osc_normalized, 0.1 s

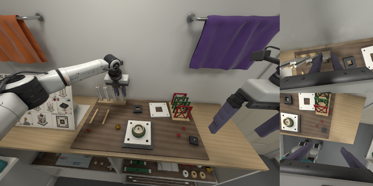R 333 -275 1097, 0 0 -100, 0 -100 0, 128. L 650 169 939, 26 0 -97, -1 -100 0, 35. Base. Head 4 40. Camera 155 6 1375, 76 6 -64, 8 -100 0

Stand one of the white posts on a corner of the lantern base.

[0.000, 0.000, 0.000, 0.000, 0.000, 0.000, -1.00, 0.003, 0.000, -0.003, 0.000, 0.004, -0.001, 1.00, 0.000, 0.000, 0.000, 0.000, 0.000]
